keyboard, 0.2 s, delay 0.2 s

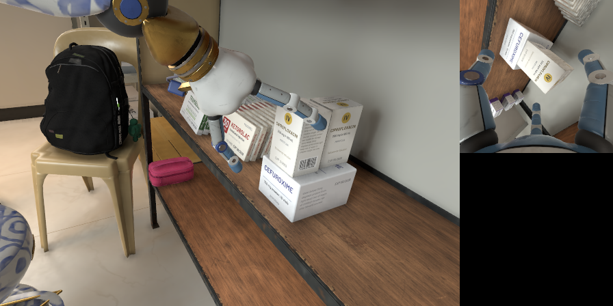R 70 181 423, 67 65 36, 59 -76 29, 142, tips 0 -80 147, 69 40 147, -69 40 147. Camera 732, 3 48 87, 100 -6 0

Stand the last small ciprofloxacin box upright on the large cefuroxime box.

> a22 r10 s12 thumb 0 -1 0
